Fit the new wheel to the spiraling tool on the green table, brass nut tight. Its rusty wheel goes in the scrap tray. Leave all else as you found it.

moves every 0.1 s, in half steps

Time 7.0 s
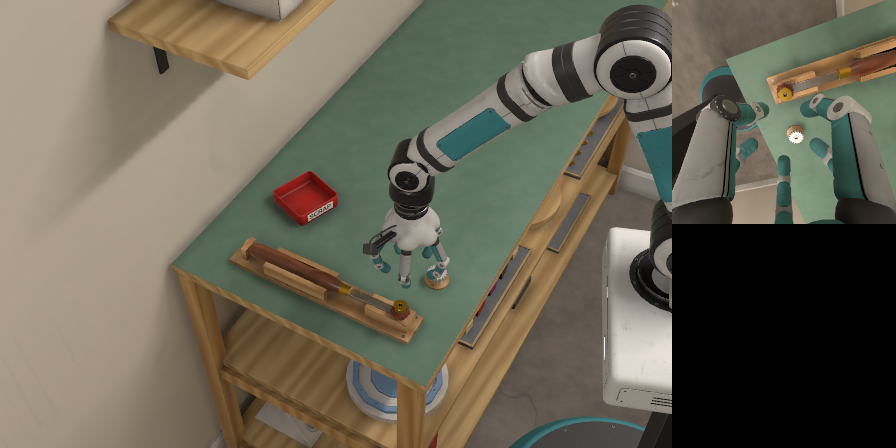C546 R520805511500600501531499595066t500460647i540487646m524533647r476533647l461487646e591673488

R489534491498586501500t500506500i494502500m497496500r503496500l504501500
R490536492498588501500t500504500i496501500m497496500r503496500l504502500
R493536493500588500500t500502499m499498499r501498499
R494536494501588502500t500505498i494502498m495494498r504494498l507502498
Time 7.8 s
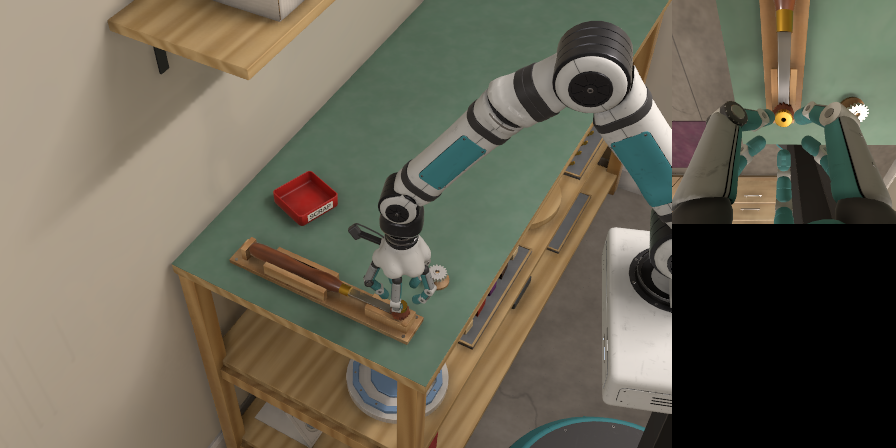C546 R516821508501600500600499504045t500469646i530490646m518524646r482524646l470490646e579680491

R503506501501518502500t500498501
hold
hold
hold
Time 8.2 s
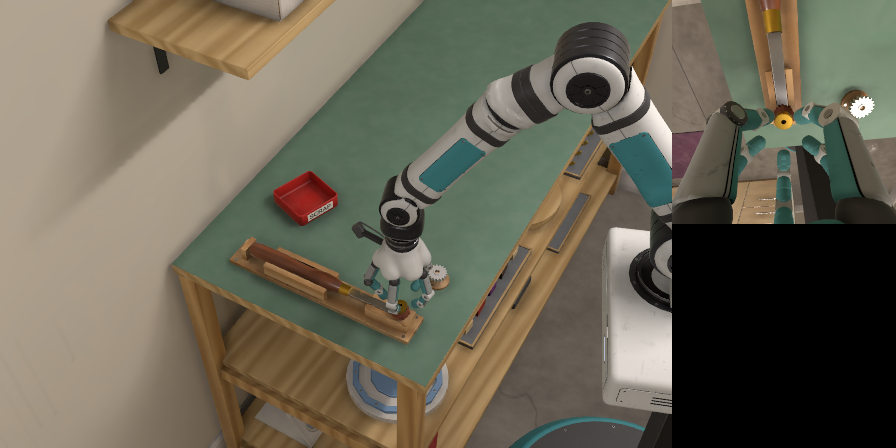C546 R516822508500600501600500496049t500468647i531490647m519526647r481526647l469490647e579680491

R501508502t500504500i496501500m497497500r503497500l504501500
R501522502t500505500i495502500m497495500r504496500l505502500
R501534502t500505500i495502500m497495500r504495500l505502500
R501536502t500505500i495502500m497495500r503495500l505502500
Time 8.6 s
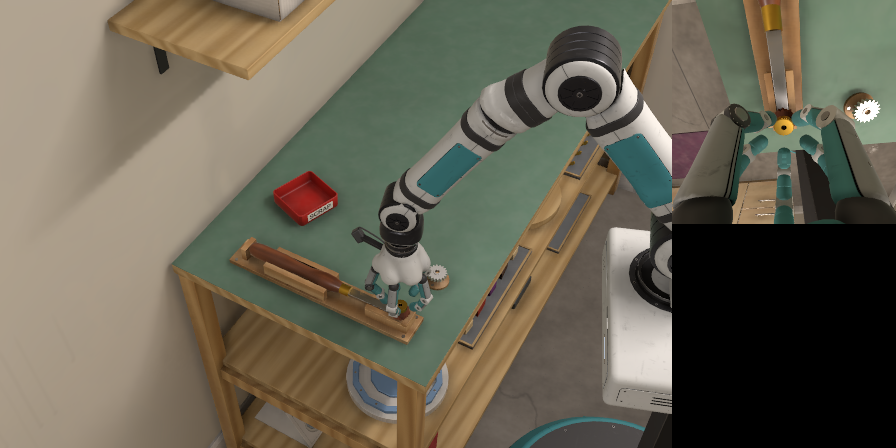C546 R516826508500600501600500496040t500472647i527492647m517522647r484523647l473491647e576683491

R503528501t500505500i495501500m496495500r503495500l506502500
R503518501t500505500i494501500m496495500r503495500l506502500
R503508501t500505500i494501500m496495500r504495500l506502500
Rt500505500i494502500m496495500r504495500l506502500
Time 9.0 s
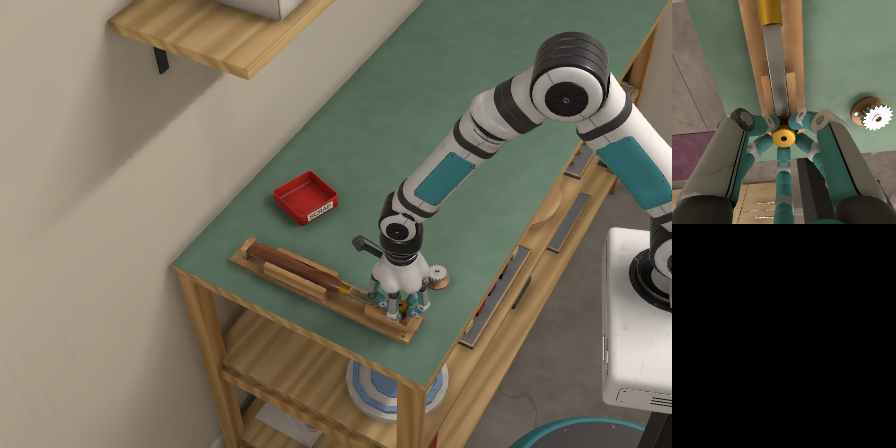C546 R516831508500600501600500496027t500478647i521493647m513517647r487517647l479493647e573685492

Rt500505500i494502500m496495500r504495500l506502500
Rt500501499i499501499m499499499r504495499l506502499
R503498501500494500500t500503498i495502497m497495497r503496497l505501497
R503500501500456500500t500506496i491503494m494491494r506492494l509503494
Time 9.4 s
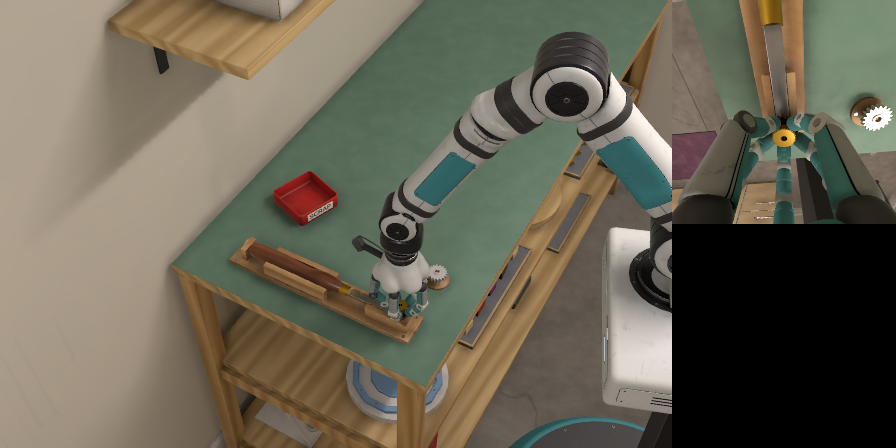C546 R516831508500600501600500498023t500480647i519493647m512515648r489515648l482494648e573685492

R501498502500416500500t500508496i489504494m493491494
R501498502500400500500t500507497i489502495l508505495
R501498502500396500500i488499495m497488495r509494495l508508495
R501496502500394500500t500508497i486495495m499485494r512496495l508511495
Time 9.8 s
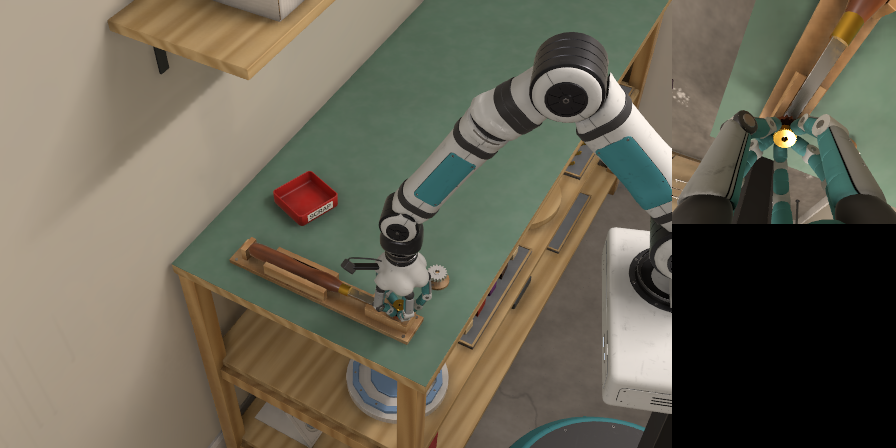C546 R516831508500600501578499562021t500480647i520500646m506517646r486510646l484492646e573685492

R501496502498394501500t500510495i483492493m501484494r514497494l509510494
R502498499499394498500m504486495r510496495
R502498499500396500500
R502498499500396500500r503494497l509503495
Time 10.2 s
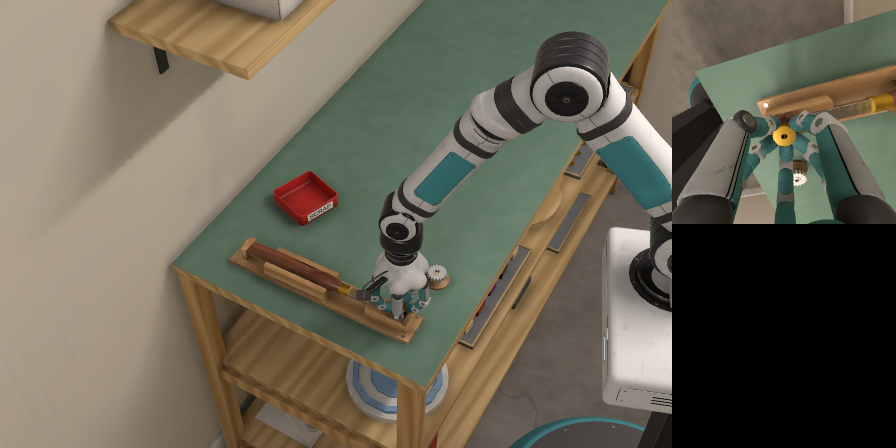C546 R516831508500600501510499599020t500479647i521495647m510514647r494514645l484498645e573685492

R502498499500396500500
R502500499500396500500i481498491m497488494r501494497l507500496
R503500498499396498500
R505498497499394498500
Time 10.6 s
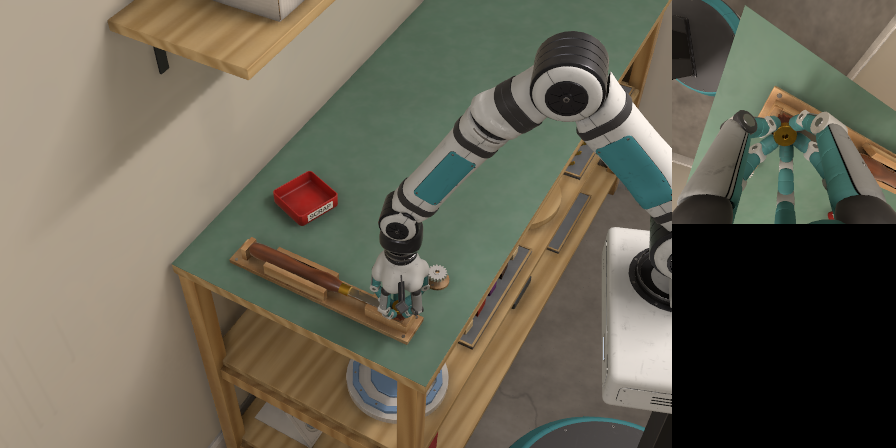C546 R516831509500600501436500577020t500480647i521495648m511514647r494514645l485498645e573685492

R503498498500394500500r501494498l507500497
R506498498500396500500
R506498498500396500500r500494498l507499498
R506500498499396498500
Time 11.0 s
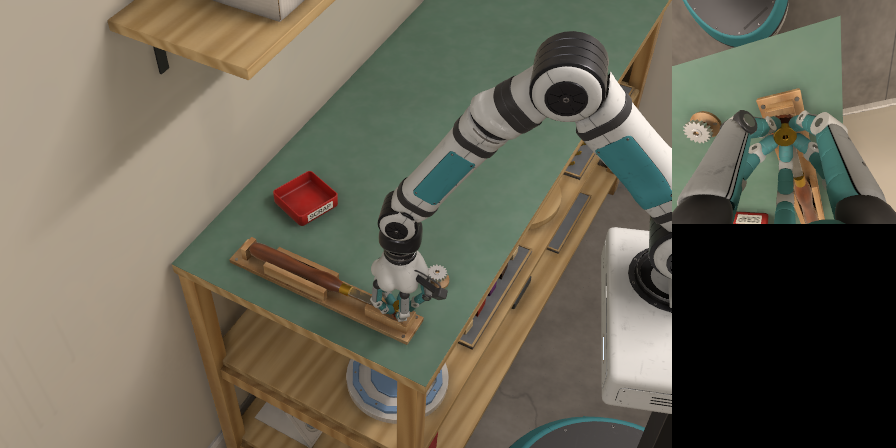C546 R515831509499600501400499508020t500480647i521495647m510515647r492515646l484498645e573685492

R508500497499396498500
R509500499500396500500i482498491l509498496
R509500499500396500500
R506500498499396498500
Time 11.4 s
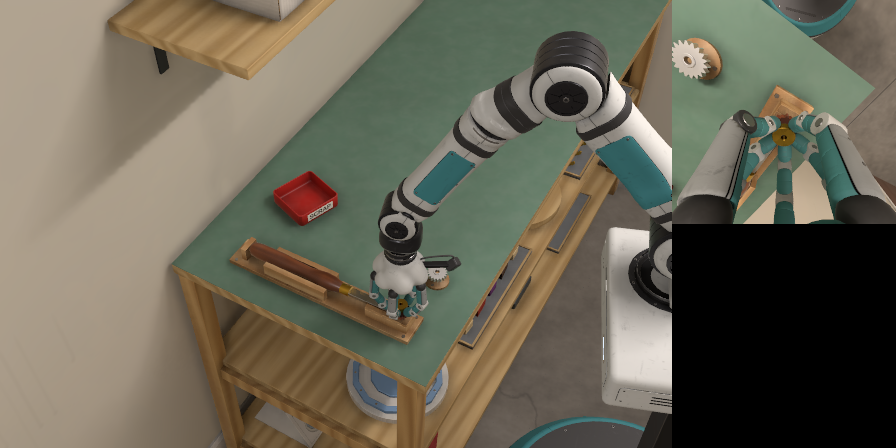C546 R515831508499600500424500435020t500479647i520496647m509514646r491514646l483496646e573685492

R506500498499396498500
R507498500500396500500
R506498501500396500500t501512494m500489496r502496498
R506498501500396500500
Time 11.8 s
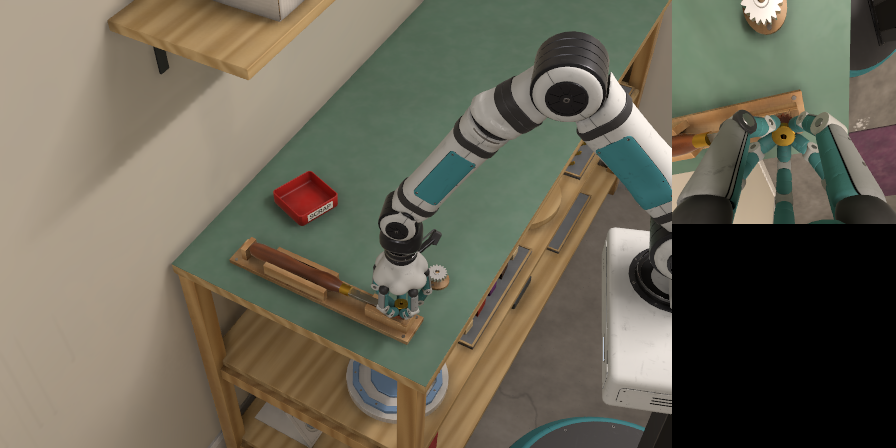C546 R516831508500600500493500400020t500479647i520496647m509514646r491513646l483495646e573685492

R504498502500396500500
R502498503500396500500t501511494i485501493m498491496l508499496
R502498503500396500500t500505497i493499497m500495498r501498499l504500498
R502498503500396500500t500499500i500499500m500500499r499500500l499500500
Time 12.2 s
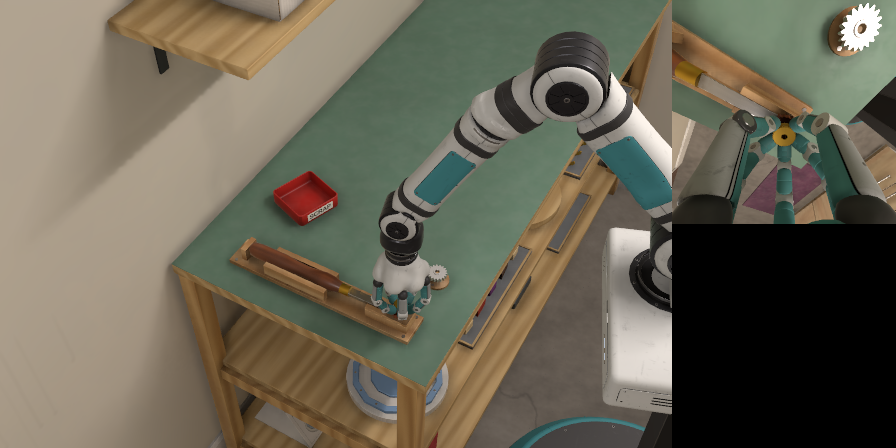C546 R516831508500600500566500425020t500479647i521497647m509515647r491513646l484495646e573685492

R501498502500422500500i500499500m501500500
R501498502500466500500t500499501i500499500r499501500
Rt500499500i500499500m501500500l499499500
Rt500498500i501498500m502501500r499502500l498499500
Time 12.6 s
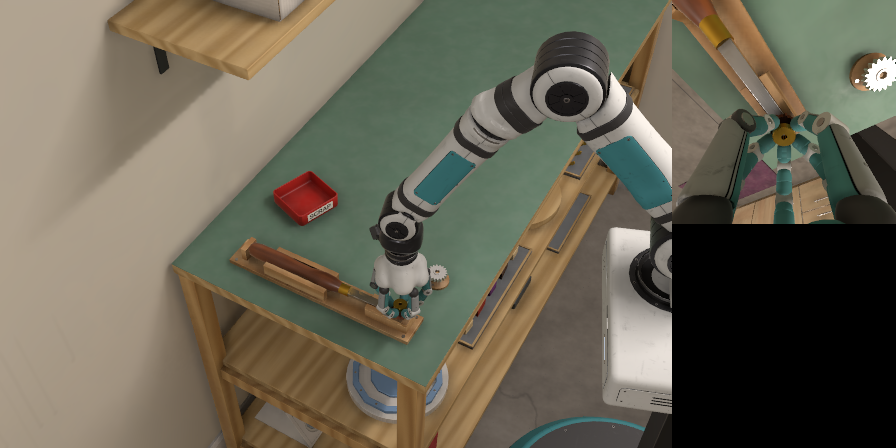C546 R516831508500600500588499452024t500477648i522496647m509517647r490514646l482495646e573685492

Rt500497500i503497499m503502499r498503500l496498500
Rm503502499l497499500
Rt500499500i502499500r499501500
R503498501500526500500t500501499i500499500m502502500r498502500l498499500
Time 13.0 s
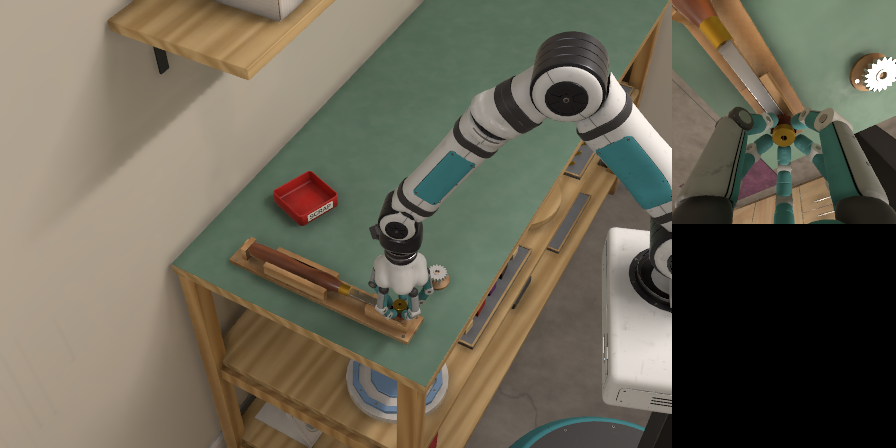C546 R516831508500600500588500452030t500474648i525494647m512518646r488517646l479494646e573685492

R501498502500570500500i499499500r498502500
R501498502500596500500
R503498501500602500500i498500500m501500501
R503498501500604500500
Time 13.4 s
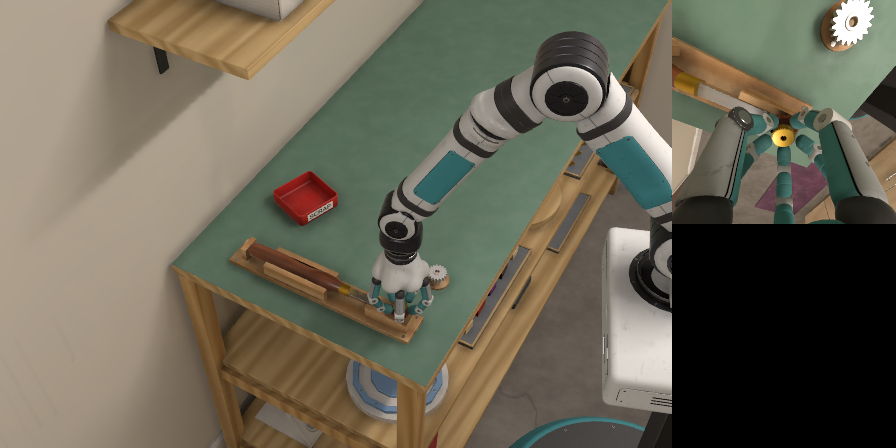C546 R516831508500600500542500409032t500476647i524493647m513520646r486519646l477493646e573685492

R503498501500604500500i499500500
R501498502500602500500
R501498502500602500500
R503500501500604500500
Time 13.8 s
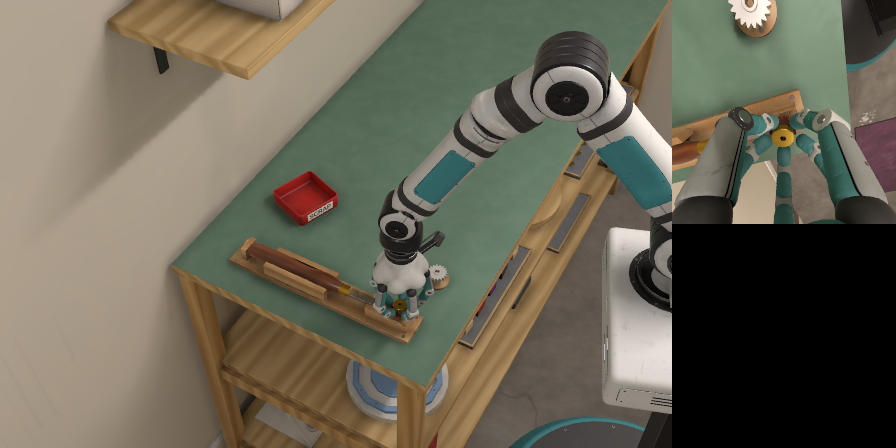C546 R516830508500600500466500406032t500476647i523493647m514519647r486519646l477493646e573685492

R503500501500604500500
R503498501500604500500
R501498502500604500500
R501498502500602500500
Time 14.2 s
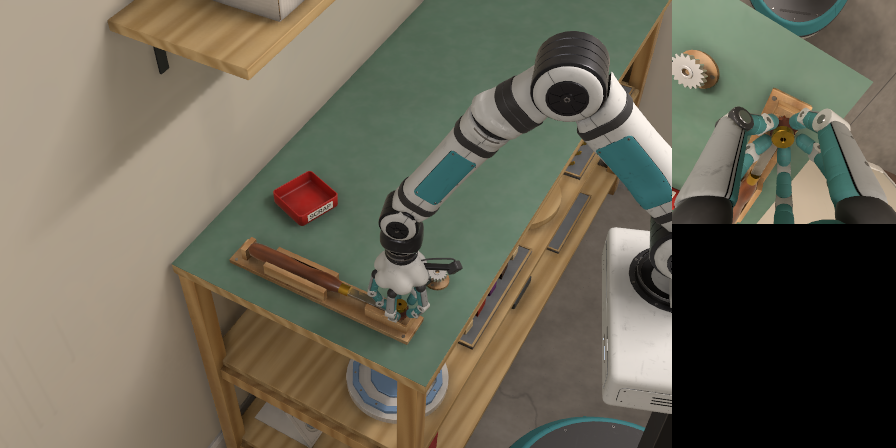C546 R516831508500600500409500459032t500476647i523493647m514519647r486519646l477493646e573685492

R503498501500602500500
R503498501500604500500
R503498501500604500500
R501498502500604500500
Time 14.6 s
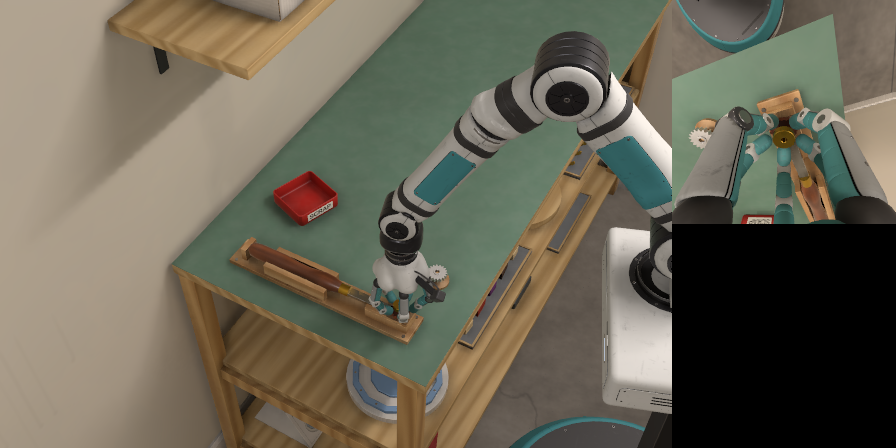C546 R516831508500600500406500535032t500476647i523493647m514519647r486519646l477493646e573685492

R501498502500604500500
R503498501498604501500
R503498501499602503500
R502498503500602500500
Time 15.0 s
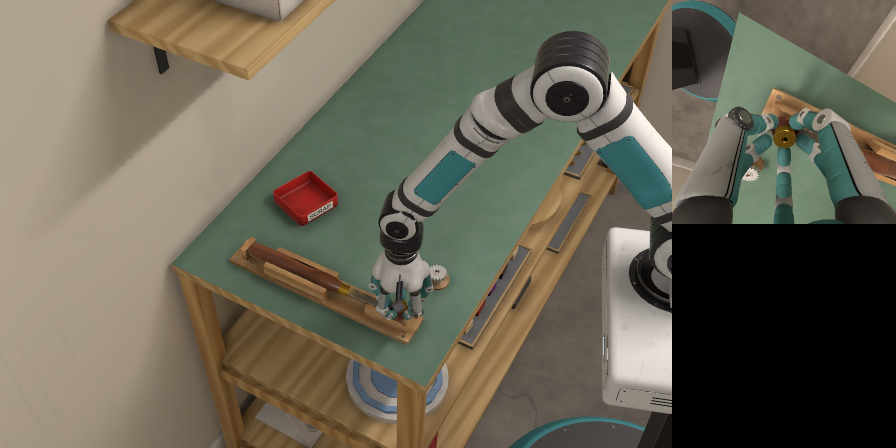C546 R516830508500600500459500591032t500476647i523493647m514519647r486519646l477493646e573685492

R501498502500604500500
R503498501500604500500
R503498501500604500500
R503498501500604500500
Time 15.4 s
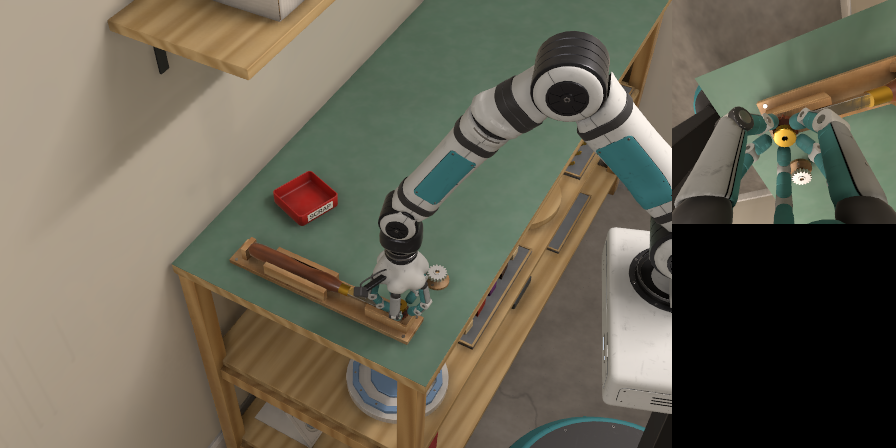C546 R516830508500600500536500593032t500476647i523493647m514519647r486519646l477493646e573685492

R503498501500602500500
R501498502500602500500
R501498502500604500500t500503500i497501500m498497500r501498500l502500500
R503498501500604500500t500505500i495501500m497495500r503497500l504501500
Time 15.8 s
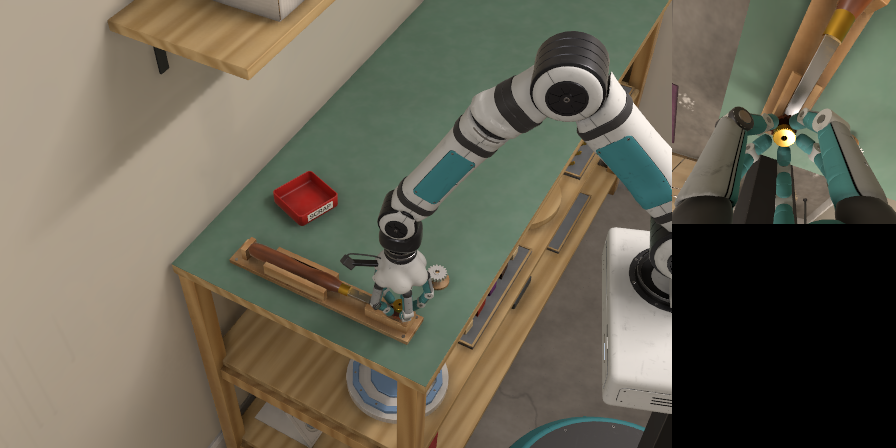C546 R516830508501600500592500540031t500476647i523493647m514519647r486519646l477493646e573685492

R503498501501592502500t500505500l504501500
R503498501501556502500t500505500i495502500m496495499r503496500l504501500
R503500501500508500500t500500499i499501499m499499499r502496500l504501500
R503500501500452500500t500502499i498501499m498498499r500499500l501500500
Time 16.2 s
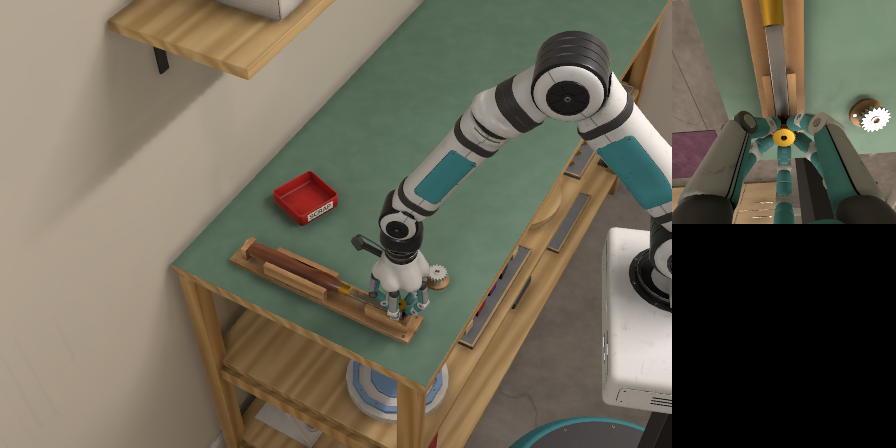C546 R516830509500600500600500500024t500480647i519493648m512516648r489516647l481494647e573685492

R503500501500414500500t500505497i493502496m495494496r503496497l505502497
R503498501500398500500t500508497i488503495m494490495r506493495l509504495
R503498501500396500500t500510496i486503493m493488493r508491494l511505494
R503498501500396500500
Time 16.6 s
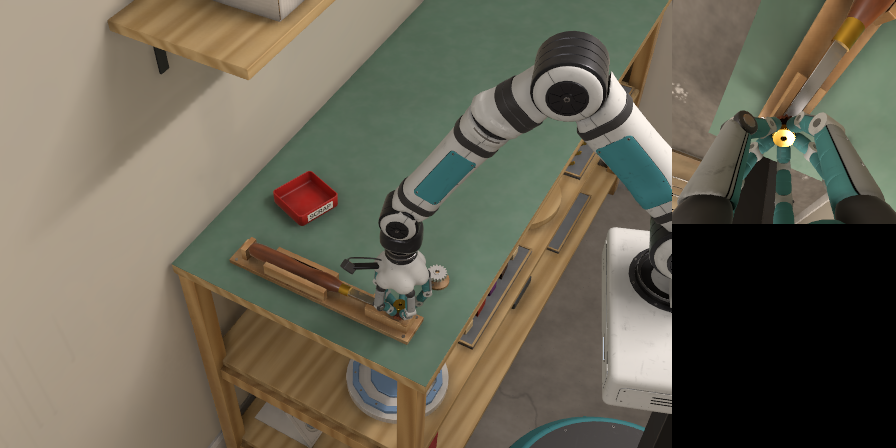C546 R516831509500600500576500566021t500481646i518494647m510515647r489515646l482494646e573685492

R503498501500396500500r508492494
R503498501500396500500
R503498501500396500500l510503494
R503498501500396500500
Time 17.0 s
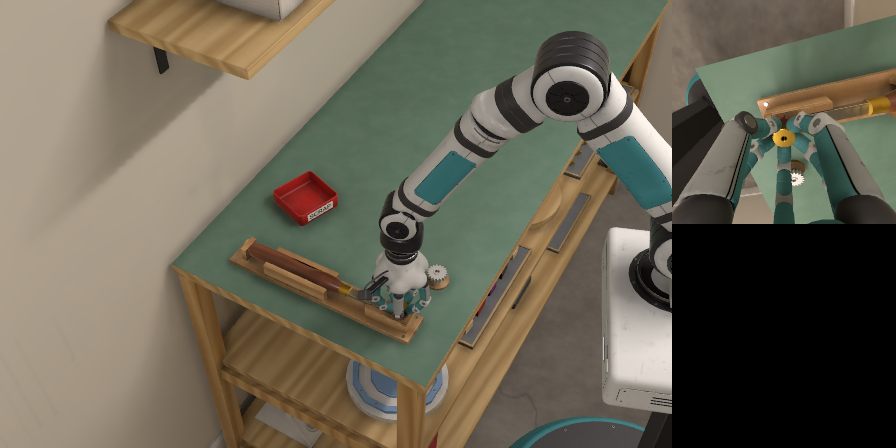C546 R516831508500600500506500600021t500481647i518494647m510515647r490515646l482495646e573685492

R503498501500396500500
R503498501500396500500
R503496501500396500500
R501496502500394500500
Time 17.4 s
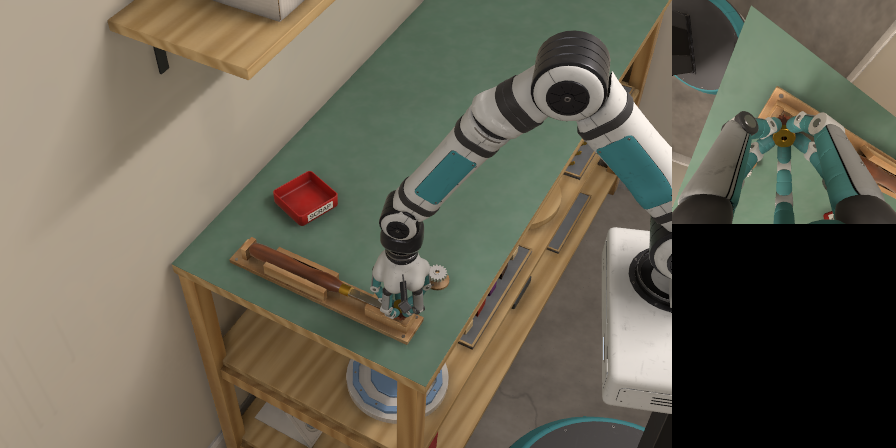C546 R516830508500600500433500575021t500481647i518494647m510515647r490515646l483494646e574685492

R501498502500394500500
R501498502500396500500i487502493m494488493
R503498501500396500500
R503498501500396500500
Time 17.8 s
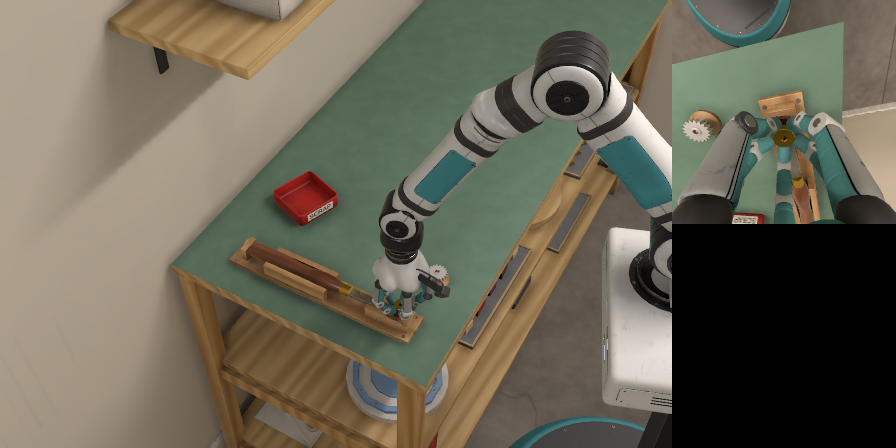C546 R516830508500600500400500504021t500481647i518494646m511515647r490515646l482494646e573685493

R503496501500396500500
R503496501500396500500
R501498502501396502500
R501498502501396502500
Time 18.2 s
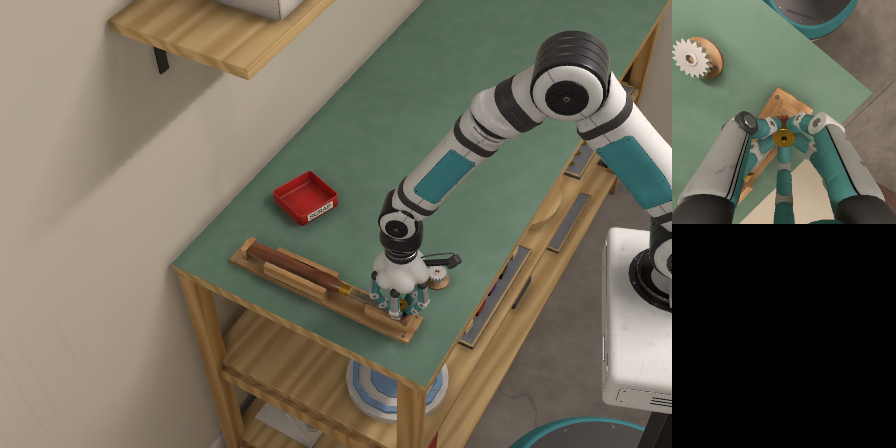C546 R516830508500600499427500432021t500481647i518494646m511515647r490515646l482494646e573685493

R503496501500396500500
R501498502500396500500
R501498502500396500500
R501498502501396502500
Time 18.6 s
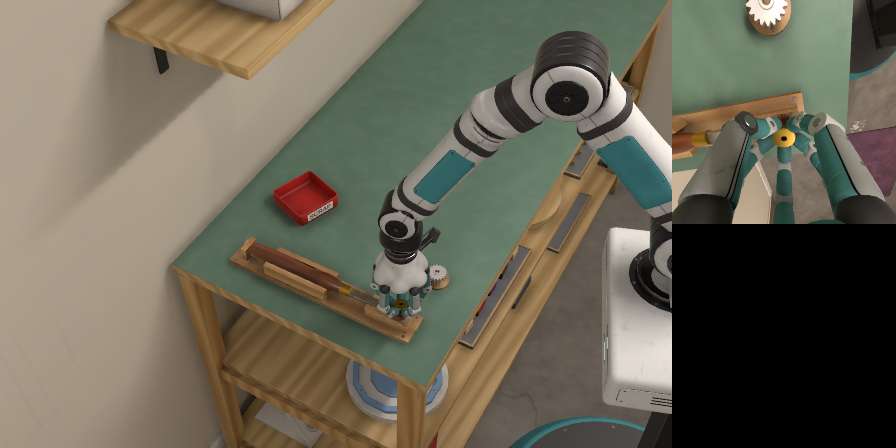C546 R516830508501600500497500400021t500481647i518494647m511514647r490515646l482494646e573685493

R501498502501396502500
R503496501500396500500t500507496i490502495m496490495r506493495l508503496
R503498501500396500500t500503498i496501498m498496498r502497498l503501498
R501498502500398500500t500499500i501500500m500501500r500501500l499500500
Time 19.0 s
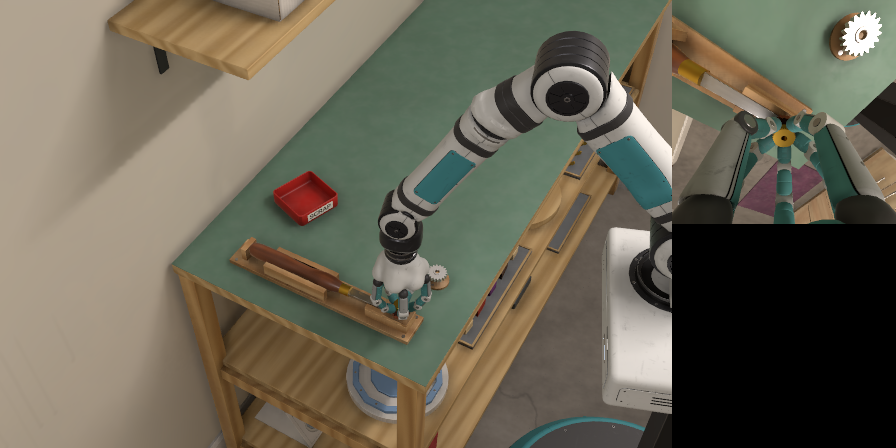C546 R516830508500600500569500428021t500481647i518494647m511515647r490515646l482494646e573685492

R501498502500430500500
Rt500499500m501500500r500501500l499500500
R503498501t500499500i501499500m501500500
R503498501500500500500t500497500i502498500m502501500r499502500l498499500
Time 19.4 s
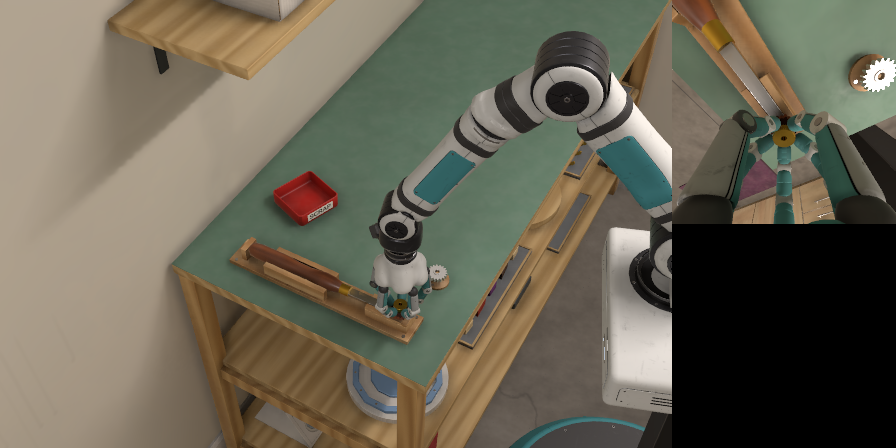C546 R516830508500600500588500452025t500479647i520494647m512517647r488517646l480494646e573685492

Rt500497500i503498500m503502499r498503499l497499500
Rm502502500
R503498501498502501500i502500500m501502500r499501500
R503498501498536501500r499501501
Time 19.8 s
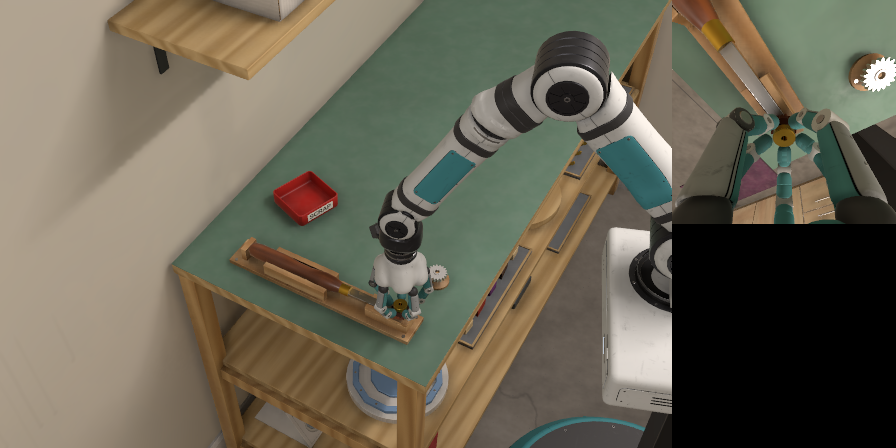C546 R516830508500600500586500449031t500476647i522492647m514518647r487519646l478493646e573685492

R503498501500578500500
R501498502500598500500
R501498502500602500500
R503498501500604500500
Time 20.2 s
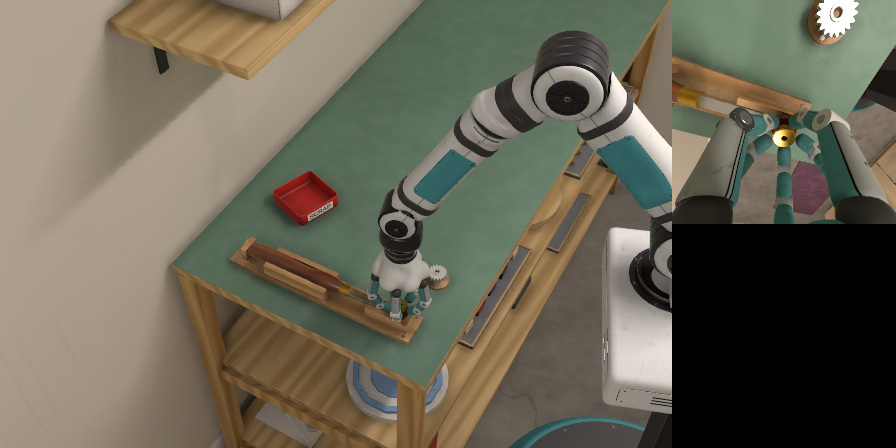C546 R516830508500600500529500404031t500476647i523492647m514519647r486519646l478493646e573685493

R503498501500604500500
R503498501500602500500
R503500501500602500500
R503500501500604500500
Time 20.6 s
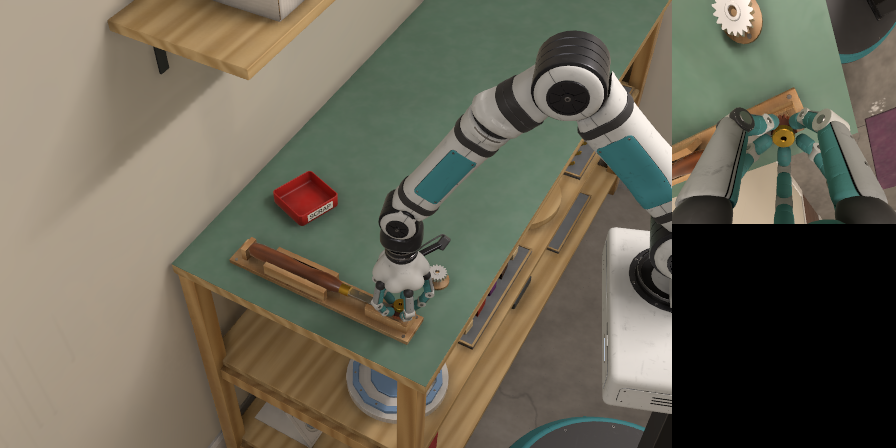C546 R516830508500600500453500412031t500476647i523492647m514519647r486519647l478493646e573685492

R501498502500604500500
R501498502500604500500
R503498501500604500500
R503498501500602500500
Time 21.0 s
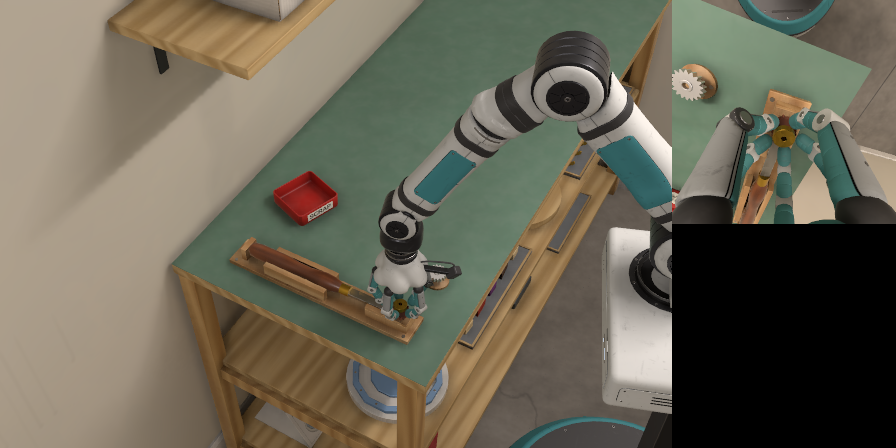C546 R516830508500600500404500472031t500476647i523492647m514519647r486519647l478493646e573685492

R503498501500602500500
R501498502498604501500
R501498502498604501500
R503498501500604500500
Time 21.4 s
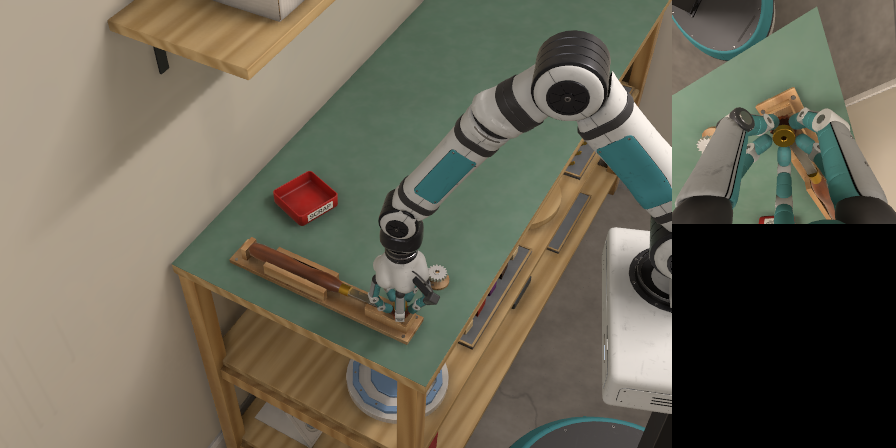C546 R516830508500600500412500548031t500476647i523492647m514519647r486519647l478493646e573685492

R503498501500602500500
R503498501500602500500
R503498501500604500500
R500500500500604500500
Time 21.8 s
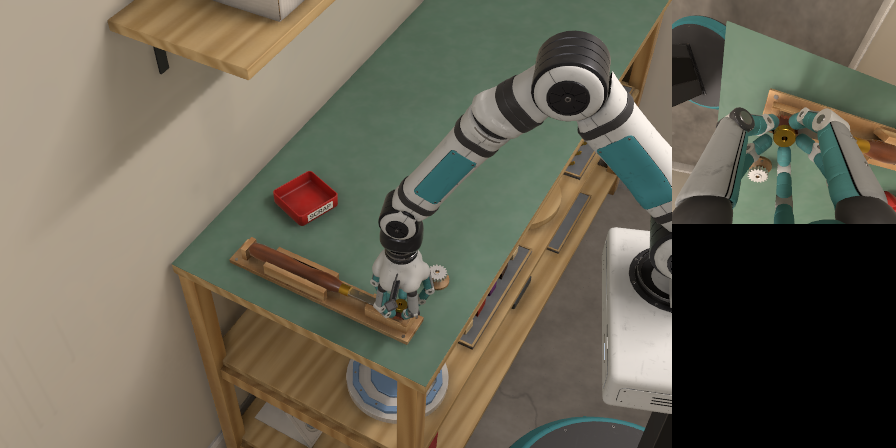C546 R516830508500600500472500596031t500476647i523492647m514519647r486519647l478493646e574685492

R501500502500604500500
R503498501500604500500
R503498501501602502500
R503498501501602502500
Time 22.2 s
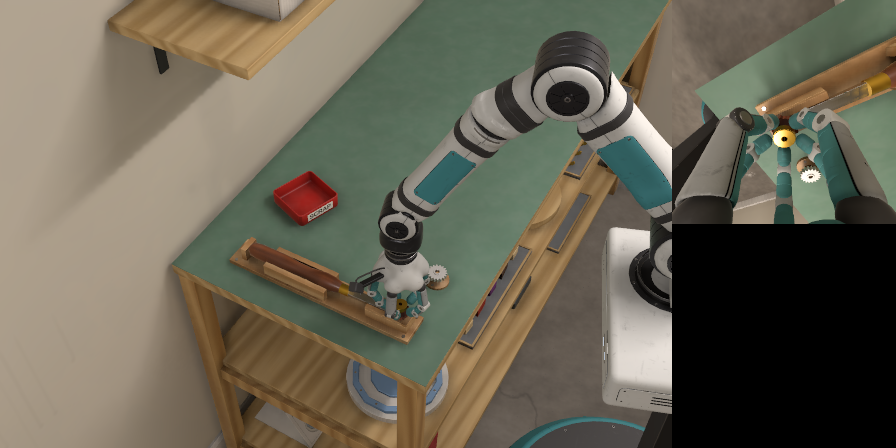C546 R516830508500600501548500588031t500476647i523492647m514519647r486519647l478493646e573685492

R503498501500604500500
R503498501500604500500
R501498502500604500500t500504500i496501500m497497500r502497500l502501501
R501498502500604500500t500505500i495502500m497495500r503496500l504501501
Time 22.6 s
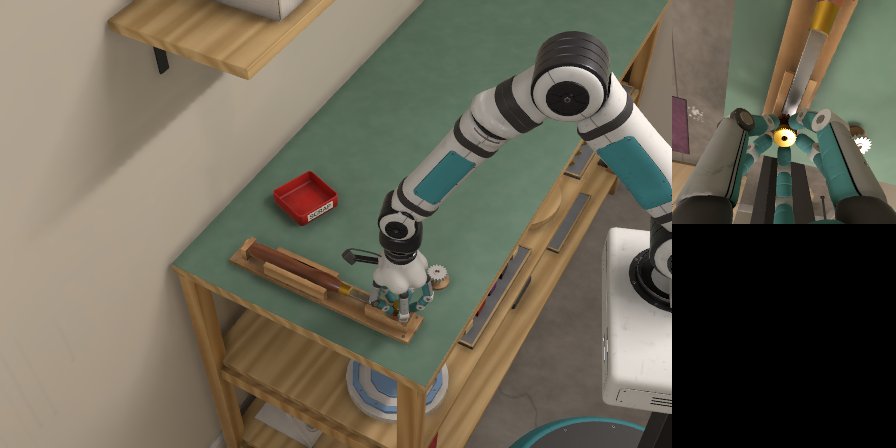C546 R516830508501600500596499527028t500478647i521493647m513518647r487518647l478493647e573685492

R503498501500584500500t500505500i495502500m497495500r503496500l504501500
R503498501500546500500t500505500i494502500m496495500r503496500l506502500
R503498501500498500500t500500499i499501499m499499499r503496500l506502499
R503500501500444500500t500502499i497501499m497498499r500499500l501500500
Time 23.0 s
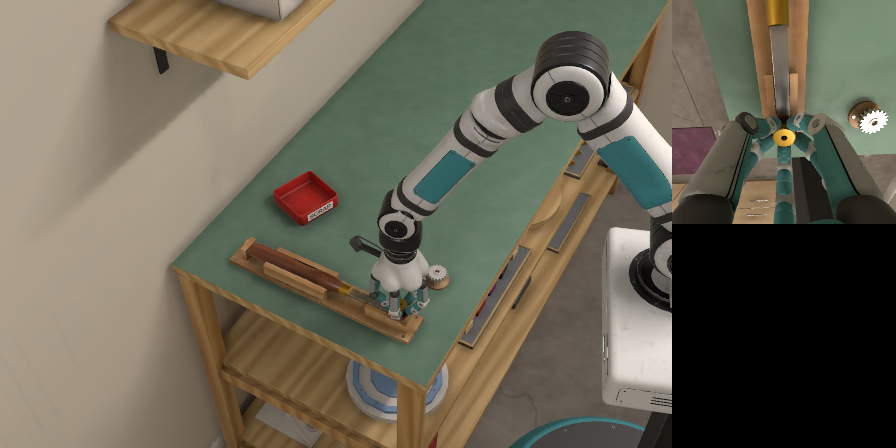C546 R516830508501600500600499508023t500480647i519494648m512516648r489515648l482494648e573685492

R503500501500408500500t500506497i493502496m495493496r503495497l505502497
R503500501498396501500t500509496i488503494m492489494r506492494l509504494
R503500501498396501500t500511495i485504492m491487492r509490492l512506492
R503498501500396500500m492487492
